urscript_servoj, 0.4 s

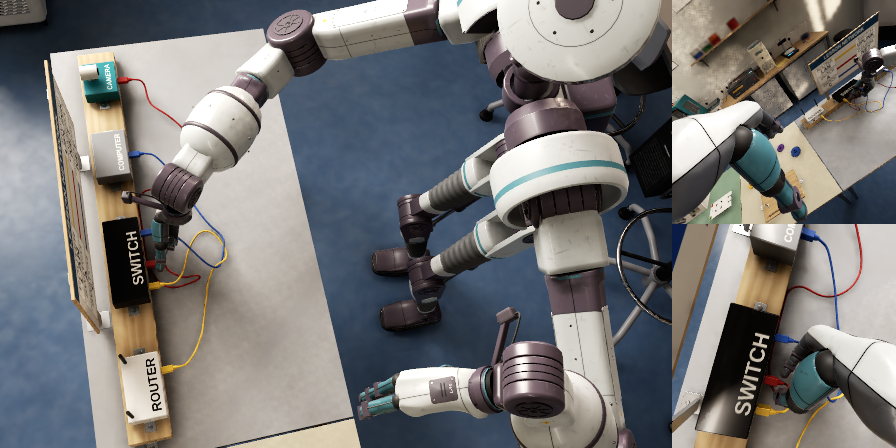R joints 74 15 -68 75 56 -82 156, 784 106 56, 21 69 -69, -10 -69 -72, 10, tips 22 37 153, 23 79 155, 8 55 93. L joints 0 69 68 129 88 -108 21, 373 535 526, 0 0 -100, -100 0 0, 119, tips 21 14 152, 30 -130 154, 6 -130 154. Torso joints 524. Base. Camera 662 674 1711, -16 -35 -92, -98 13 12
servoj([1.2842, 0.2580, -1.1916, 1.3121, 0.9833, -1.4349, 2.7174]) # right
rq_move(234) # right
set_thumb([0.022, 0.037, 0.153]) # right
set_index([0.023, 0.079, 0.155]) # right
set_middle([0.008, 0.055, 0.093]) # right
servoj([0.0080, 1.2020, 1.1841, 2.2564, 1.5426, -1.8808, 0.3590]) # left
rq_move(0) # left
set_thumb([0.021, 0.014, 0.152]) # left
set_index([0.030, -0.130, 0.154]) # left
set_middle([0.006, -0.130, 0.154]) # left
set_torso([0.524])
set_base([0.000, 0.000, 0.0000])

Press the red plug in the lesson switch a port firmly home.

servoj([1.2824, 0.2547, -1.1925, 1.3075, 0.9797, -1.4319, 2.7177]) # right
rq_move(248) # right
set_thumb([0.021, 0.042, 0.153]) # right
set_index([0.023, 0.075, 0.155]) # right
set_middle([0.008, 0.054, 0.093]) # right
